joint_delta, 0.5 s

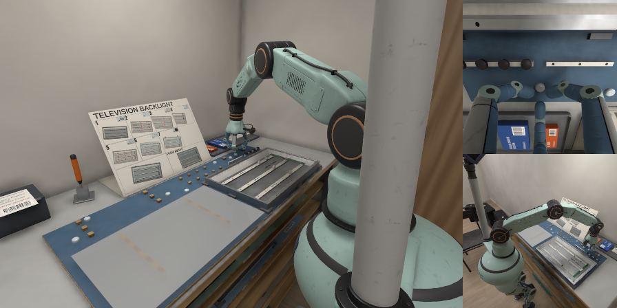R joints 31 60 56 4 58 -92, 556 -342 33, 0 0 -100, 51 86 0, 20, tips 0 -18 133, 16 9 132, -16 9 132. Torso joints 287. Base. Camera -83 498 440, 58 -73 -37, -78 -62 1

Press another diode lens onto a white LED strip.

R500503498500499500499t500500500i501499500m500499499 B500500500
